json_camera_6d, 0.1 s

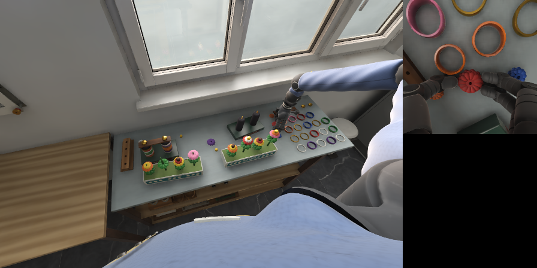R 516 -65 1152, 0 56 83, -26 80 -54, 45, tips 0 -35 159, 15 32 160, -15 33 160. Base. Head -15 55. Camera 1655, 0 -57 -82
{"arm": {"position": [0.516, -0.065, 1.152], "rotation": [0.965, 0.216, -0.147, -0.261, 0.798, -0.544], "gripper": 0.045, "thumb": [0.000, -0.035, 0.159], "index": [0.015, 0.032, 0.160], "middle": [-0.015, 0.033, 0.160]}, "base": [0.000, 0.000, 0.000], "head": [-0.262, 0.960]}

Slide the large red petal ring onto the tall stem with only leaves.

{"arm": {"position": [0.516, -0.065, 1.153], "rotation": [0.965, 0.216, -0.146, -0.261, 0.797, -0.544], "gripper": 0.043, "thumb": [0.000, -0.034, 0.159], "index": [0.015, 0.030, 0.159], "middle": [-0.015, 0.031, 0.159]}, "base": [0.000, 0.000, 0.000], "head": [-0.260, 0.959]}
